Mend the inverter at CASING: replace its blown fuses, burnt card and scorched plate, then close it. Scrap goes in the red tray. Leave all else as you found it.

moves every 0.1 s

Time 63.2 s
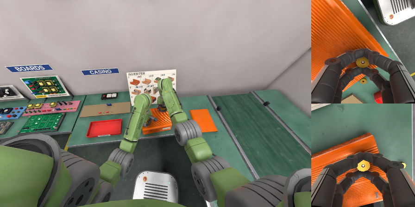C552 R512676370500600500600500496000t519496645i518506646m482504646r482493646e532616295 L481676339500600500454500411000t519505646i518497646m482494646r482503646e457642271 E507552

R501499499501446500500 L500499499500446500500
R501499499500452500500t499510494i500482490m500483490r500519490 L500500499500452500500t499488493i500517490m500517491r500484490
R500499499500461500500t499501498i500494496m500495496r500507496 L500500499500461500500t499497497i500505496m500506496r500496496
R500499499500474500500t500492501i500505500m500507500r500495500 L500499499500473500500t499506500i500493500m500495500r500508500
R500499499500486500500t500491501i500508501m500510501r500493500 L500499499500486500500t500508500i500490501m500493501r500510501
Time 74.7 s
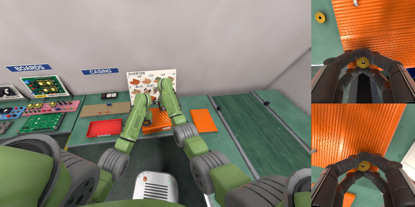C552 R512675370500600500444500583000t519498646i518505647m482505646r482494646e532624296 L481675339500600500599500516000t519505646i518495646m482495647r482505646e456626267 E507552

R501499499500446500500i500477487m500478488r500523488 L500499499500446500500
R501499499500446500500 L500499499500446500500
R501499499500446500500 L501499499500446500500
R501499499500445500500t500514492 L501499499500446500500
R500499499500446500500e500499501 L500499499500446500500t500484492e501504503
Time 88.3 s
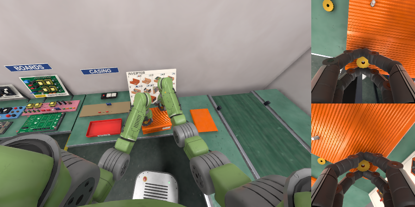C552 R512674370500600500425500566000t519497646i518507647m482504646r482494646e532623296 L481674339500600500591500541000t519504646i518494646m482496646r482503645e456627267 E507552

R500499498500447500500 L500499499500448500500t499484491
R500499499500447500500 L500499499500448500500t500483491
R500499499500448500500 L500499499500448500500t500484491
R501499499500448500500 L500499499500448500500
R500499499500448500500 L500500499499448500500
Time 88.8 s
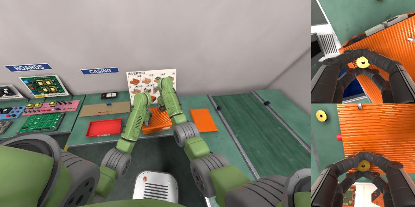C552 R512674370500600500404500473000t519497646i518507647m482504646r482494646e532621295 L481674339500600501517499599000t519504646i518494646m482496646r482503645e456632268 E507552

R500499499500448500500 L500499499499448500500
R501499498500448500500 L500499499500448500500e501503503
R501499498500448500500 L500500499500448500500
R500499499500448500500e500497501 L500499498500448500500m500521488e501500502
R500499499500448500500 L500499498500448500500e500499502
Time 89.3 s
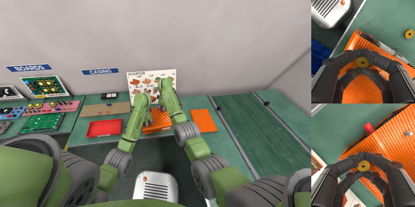C552 R512675370500600499469499405000t519497646i518507647m482504646r482494646e532620295 L481675339500600500427500569000t519504646i518494646m482496646r482503645e457635269 E507552

R501499498501448500500 L500500498500448500500
R501499498501447500500 L500500499500448500500
R500499498500448500500 L500499499500448500500
R500499499500448500500 L501499499499448500500
R501499499500448500500 L501499499499448500500
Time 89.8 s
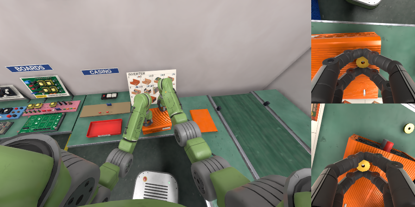C552 R512675370500600500562500421000t519497646i518507647m482504646r482494646e532618295 L481675339500600500403500478000t519504646i518494646m482496646r482503645e457639270 E507552

R501499499500448500500 L500499499500448500500
R500499499500448500500 L500499499500448500500
R500499499500448500500 L500499499500448500500
R501499499500448500500 L500500498500448500500
R501499499500448501500 L501499498500448500500
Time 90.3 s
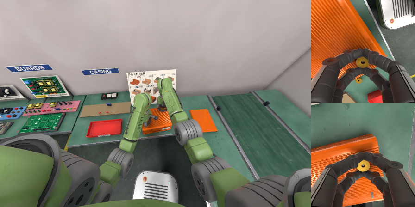C552 R512675370501600500600500507000t519497646i518507647m482504646r482494646e532614295 L481675339500600500465500406000t519504646i518494646m482496646r482503645e457641271 E507552

R500499499500448501500 L501499499500449500500
R500499498500463500500 L500499499500463500500
R501499498500485500500 L500499499
R501499499i500476487m500479488r500522488 L500500499500497500500t500485492i500521489m500520489r500481489
R500499499501500500500t499511494i500482491m500485492r500516492 Lt500489495i500515493m500515493r500487493
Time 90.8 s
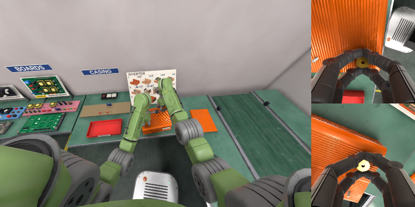C552 R513675369500600499582500557000t519497646i518507647m482504646r482494646e532612295 L481675339500600500517500401000t519504646i518494646m482496646r482503645e457641271 E507552

R500499499
hold
Rt500507496i500487493m500489494r500511494 Lt499493496i500511494m500510494r500492495
Rt500494499i500501497m500503498r500498498 Lt499506498i500498498m500496498r500506499
Rt500483500i500515499m500516500r500485500 Lt499517500i500485500m500483500r500518501
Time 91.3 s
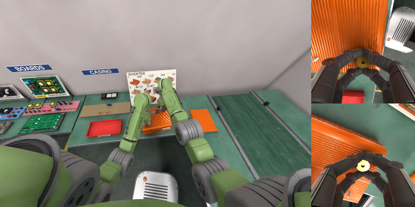C552 R512675370500600500582500557000t519494646i518507646m482506646r482493646e532612294 L481676339500600500516500401000t519506646i518493645m482496645r482503644e457641271 E507552

Rt500481500i500518500m500519501r500482501 Lt500519501i500482501m500479502r500522502
Ri500515502 Lt500514501m500483502
Rt500494500 Lm500492501
Lr500503500
hold
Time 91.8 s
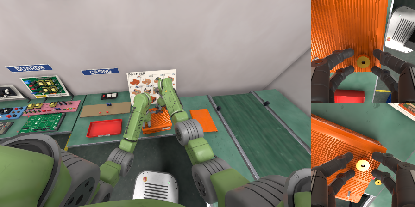C552 R512675370500600500582500557032t519475646i518524647m482525647r482476647e532612294 L481675339500600500516500401033t518525647i518475646m482476647r482525646e457641271 E507552

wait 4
R501499497 L499499498
R502500496 L498499498
R504500494 L495500498
R506500492t500501500i500498500m500499500r500501500 L492500498t500499500i500501500m500501500
R505500492t500506500i500493500m500493500r500507500 L491500497t500493500i500506500m500507500r500494500
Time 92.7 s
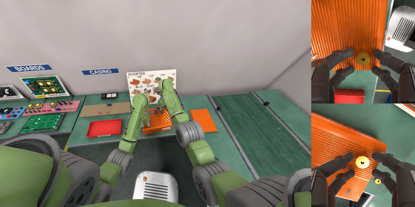C552 R514675368500600501582500557032t519475646i518524647m482524647r482476647e533614292 L478676338500600500516500401033t518525647i518476646m482476647r482525646e456641270 E507552

R504501492t500511500i500488500m500488500r500512500 L493499498t500488500i500512500m500512500r500489500
Rt500506500i500498499m500494500r500506500 L496499498t500489500i500511500m500511500r500489500
R501499498t500503499i500493497m500495498r500506498 Lt500501500i500500499m500506500r500495500
R501500498t500508496i500485493m500490495r500510495 L499500499t500501499i500500499m500503500r500496500
Rt500513494i500479491m500484492r500516492 Lt500492497i500511496m500506497r500495498
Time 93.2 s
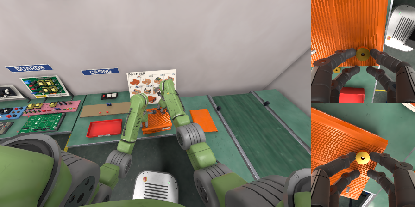C552 R515676366500600500582500557021t519481647i518518646m482513645r482488645e534615291 L476676338500600500516500401024t518519647i518480647m482487647r482514646e456641269 E507552

Ri500480492m500487494r500512494 Lt500485495i500518494m500513494r500488495
Rt499514495i500479493m500492497r500508497 Lt500484495i500519494m500514494r500487494
Lm500509496r500491496
Ri500479492 Lt500489497i500515496m500503499r500497499
R501498498 L500498499t500491497i500512496m500499500r500499500
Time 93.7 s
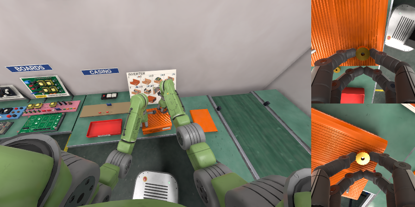C552 R515676366500600500582500557019t519482646i518517647m482506642r482494642e534615290 L476676338500600500516500401020t519517647i518481647m482495643r482507644e456641269 E507552

R501496498 L500496499r500499500
R501493497 L501493499m500501500r500499500
R501490497 L501489499t500489496i500513496m500503499r500498499
R501487498 L500486499t500490496i500512496m500502499r500499499
R500484499 L500485499
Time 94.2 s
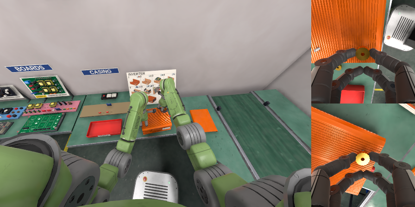C552 R515672366500600500582500557019t518482646i518517647m482506642r482494642e534613291 L476672338500600500516500401020t519517647i518481647m482494644r482508644e456637269 E507552

R500488499 L500489499t499491497
L500495499m500501500
R500499499
R500499499 L501499499
hold
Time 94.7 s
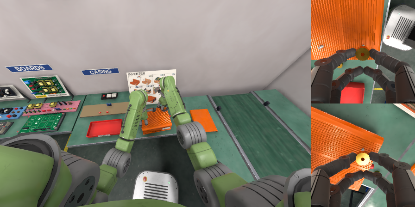C552 R515669366500600500582500557019t518482646i518517647m482506642r482494642e534612291 L476669338500600500516500401020t518517647i518481647m482494644r482508644e456634269 E507552

R502499500500505500500 L499499498500501500500
R505499501500511500500 L497499498500502500500
R509499504500523500500 L494499499500504500500
R514499506500535500500 L490500499500507500500
R518499508500543500500 L486500499500510500500
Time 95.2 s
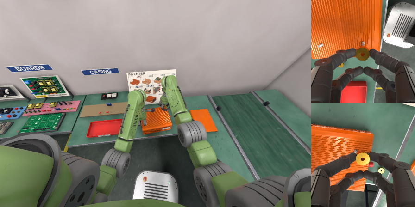C552 R519669368500600500596500527019t518482646i518517647m482506642r482494642e535612293 L474669338500600500510500401020t518517647i518481647m482494644r482508644e455634269 E507552

R519499509500546500500 L483499499501513500500
R519499509501548500500 L479499499501516500500
R518499508501548500500 L476500499500517501500
R517500508501548500500 L477502499500518501500t500490496i500514495m500503499r500498499
R516502508500548500500 L480505499500519500500t500489496i500516494m500505498r500496498
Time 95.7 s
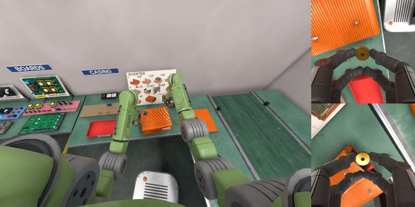C552 R528669373500600500581500441019t518482646i518517647m482506642r482494642e539614297 L462669338500600500480500402020t518517647i518481647m482494644r482508644e452633266 E507552

R515505506500548500500 L482509499500519500500t500487495i500518493m500506497r500494497
R513507505500548500500 L486513499500519501500t500486494i500520492m500508496r500492496
R511509504500548500500 L490516499500519501500t500484493i500522491m500509495r500490495
R509511504501548499500 L493520499500519500500i500523490m500510495r500489495
R506514503501548499500 L495523499500519500500t500487495i500520493m500506497r500493498
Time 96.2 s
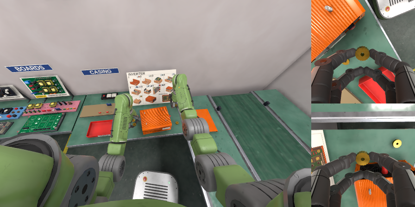C552 R535674377500600500504500400019t518482646i518517647m482506642r482494642e542617300 L455678338500600500447500415019t518516647i518481647m482496643r482507643e450635264 E507552

R504516501500548500500 L497525499501519500500t500491497i500513496m500501500r500499500
R503518500500548501500 L498525499501519500500i500514496
R503519500501548500500 L498525499500519500500t500489496i500516494m500503498r500496498
R503520499501548500500i499480492 L499523499500517500500t500488495i500519493m500506497r500494497
R502520500501548500500i499480492 L499520499501514500500t500486494i500521491m500508496r500492496
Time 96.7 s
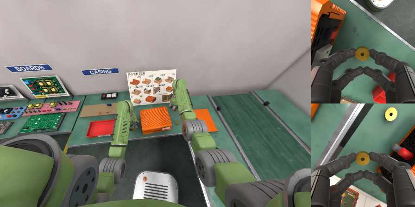C552 R537684378500600500424500435019t518482646i518517647m482506642r482494642e543622300 L454692338500600499421500439020t518517647i518481647m482495643r482508643e450640262 E507552

R502520500500549500500i499480491 L499515499501509500500
R502519500500548500500i499480491 L499508498t500488496i499519493m500506498r500494498
R502518499500540500500t501514495i498480492 L500504499t500492497i499512496m500499500r500500501
R501516499501529500500i498480492 L501504499i499512496
R501513499501516500500i498480492 L500505499i499512496r500499500
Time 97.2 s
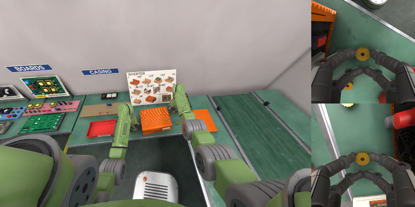C552 R538695378501600500400501507018t519482646i518517647m482506642r482494642e543623301 L453697338500600500416500446020t518517647i518481647m482494644r482508644e450642261 E507552

R501511498500506501500t500514494i498480492 L500504499i499512496m500501500
R501506499i498480492 L500502498i499512496
R500502499501500500500i498480492 Lt500490497i499513496m500503499r500498499e500479501
Ri498480492 Lt500488496i499516495m500505498r500496498
Ri499480492 Lt500487495i499518494m500507497r500494497
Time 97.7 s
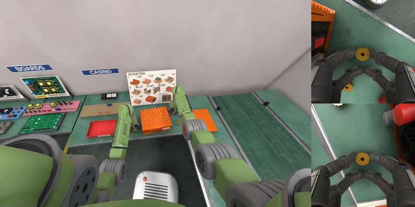C552 R538698379500600501401500513018t519482646i518516646m482506642r482494642e543623302 L453698339500600500416500446020t518517647i518481647m482494644r482508644e450642262 E507552

Ri499480492 L500499500t500486494i499520492m500508496r500492496
Ri499480492 Li499520492
Ri499480492 Li499520492
Ri499481492 Li499521492
Ri499481492
Rt500507498i499490497m500496499r500504499 L500500499t500493498i499511497m500504499r500496499
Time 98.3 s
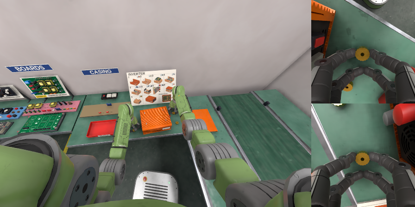C552 R538698378500600500401500513018t519482646i518516646m482506642r482494642e543623302 L453698339500600500416500446019t518516647i518481647m482495643r482507643e450642262 E507552

Rt500500501i500499500m500499500r500501500 Lt500499500i500501500m500501500r500499500
Rt500499500i500501500m500501500r500499500 Lt500501500i500499500m500499500r500501500
Rt500499500i500501500m500502500r500498500 Lt500501500i500498500m500498500r500502500
Rt500498500i500501500m500502500r500498500 L501500499t500502500i500498500m500498500r500502500
Rt500497500i500503500m500503500r500497500 Lt500502500i500497500m500497500r500503500
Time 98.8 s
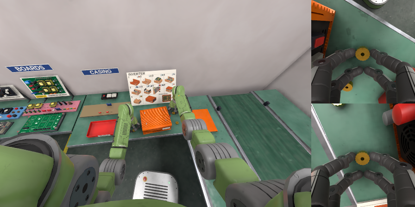C552 R538698379500600501401500513022t519480647i518518646m482509643r482492643e543623302 L453698339500600500416500446024t518519647i518479647m482493644r482510644e450642262 E507552

Rt500492500i500509500m500512502r500488502 Lt500508499i500491499m500486501r500511501
Rt500491500i500510500m500514503r500486503 Lt500510499i500490499m500484502r500513502
Rt499491500i500510500m500512503r500487503 Li500491499m500486502r500512502
Rt499493500m500508502r500492502 Lt500501500i500498500m500492502
Ri500505501 Lt500498500i500503500m500496501r500504501
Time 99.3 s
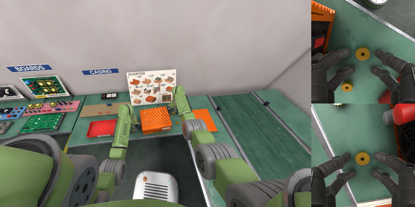C552 R538698378500600501401500513042t518469646i518528646m482523646r482477646e543623302 L453698339500600500416500446042t518528647i518470646m482476646r482524646e450642261 E507552

Rt500499500i500501500m500501500r500499500 Li500505500
R500499498t500507499i500491499m500493498r500507498 L500497499
R500496498t500513497i500483496m500485495r500515495 L500493499m500499500r500501500
R500490498500501500500t500508498i500489497m500490497r500510497 L500487499500504500500t500506500i500495500m500493500r500507500
R500481499500503500500t500490502i500510502m500511503r500488503 L500481498500510500500t500511500i500489500m500487500r500512500
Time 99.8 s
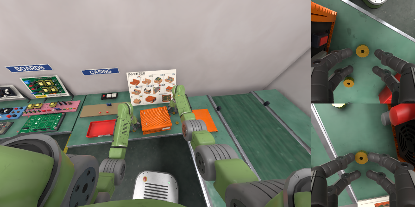C552 R538695378500600500401500514022t518478644i518516643m482513643r482487643e543623301 L453694338500600500414500449042t518530647i518471646m482472647r482529647e450641261 E507552

R501477498500507500500t500472503i500532504m500534505r500465505 L501478498500518500500t500516500i500484500m500483500r500517500
R501477498500512500500t500470502i500536503m500539503r500461503 L501478499500525500500t500517500i500482500m500482500r500518500
R500478499500516500500i500525500 L500480499500529500500t500517500i500481500m500482500r500518500
R500478499499518500500 L500480500500530500500i500487500
R500478499499518500500 L500481499499530500500
